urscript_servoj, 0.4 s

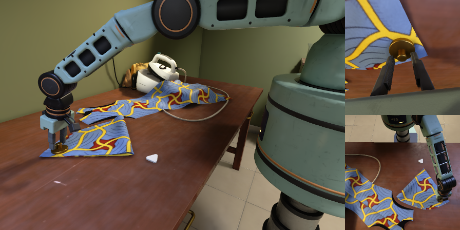R joints -28 88 -5 38 3 40 12, 744 337 777, 24 6 -97, -25 97 0, 32. Torso joints 247. Camera 138 630 1150, 45 -80 -40, -86 -51 4
servoj([-0.4834, 1.5369, -0.0879, 0.6572, 0.0495, 0.7064, 0.2087])
rq_move(153)
set_torso([0.247])

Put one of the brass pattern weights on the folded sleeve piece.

servoj([-0.4918, 1.3688, -0.0856, 0.8656, 0.0479, 0.6656, 0.2021])
